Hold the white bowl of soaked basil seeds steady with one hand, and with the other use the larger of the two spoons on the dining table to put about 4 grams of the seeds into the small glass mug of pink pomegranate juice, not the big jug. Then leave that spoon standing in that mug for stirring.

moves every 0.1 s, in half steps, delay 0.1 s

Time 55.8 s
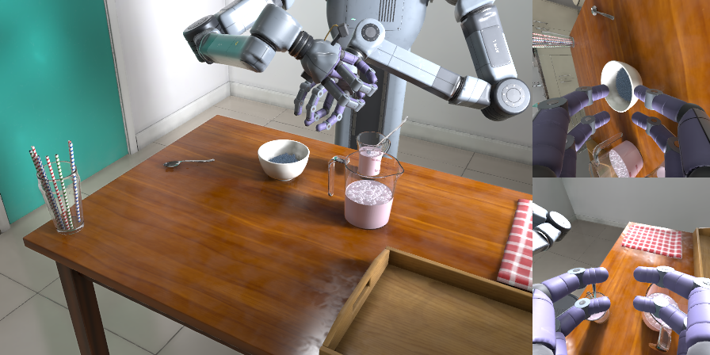C532 R558621535582555488485501401031t522475656i522525656m478525656r478475656e457618632 L528653571442566452551575542035t522527676i522473676m478474676r478526676e664653598

hold
hold
hold
hold
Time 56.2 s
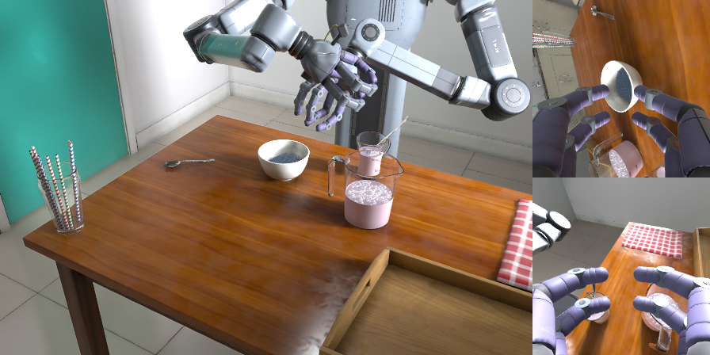C532 R558621535582555488485501401031t522475656i522525656m478525656r478475656e457618632 L528653571442566452551575542035t522527676i522473676m478474676r478526676e664653598

hold
hold
hold
hold
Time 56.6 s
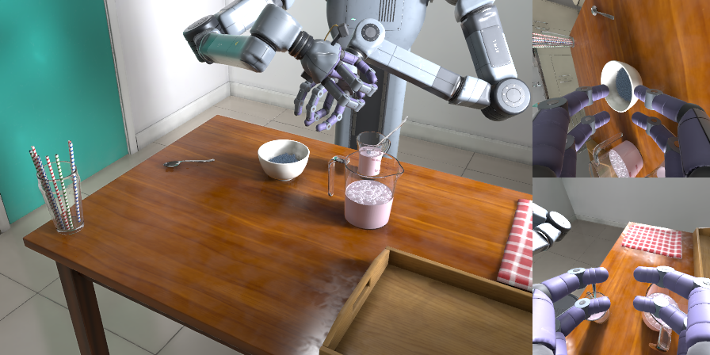C532 R558621535582555488485501401031t522475656i522525656m478525656r478475656e457618632 L528653571442566452551575542035t522527676i522473676m478474676r478526676e664653598

done
